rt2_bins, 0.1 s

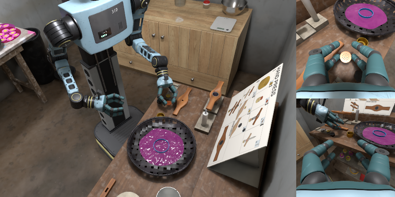R 305 -146 882, 66 71 -24, 73 -68 0, 55, tips 19 -36 131, 19 35 131, -19 35 131, -19 -36 131. L 446 58 857, 71 -42 -57, -51 -86 0, 26, tips 19 21 131, 19 -21 131, -19 -22 131, -19 22 132. Base. Camera 1025 -522 1745, -55 42 -72, 67 74 -8

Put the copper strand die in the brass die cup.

0 128 128 128 128 128 128 128 128 128 128 128 128 128 128 128 128 128 128 128 130 116 126 128 128 126 194 128 128 128 128 128 128 128 128 128 128 127 127 128 128 128
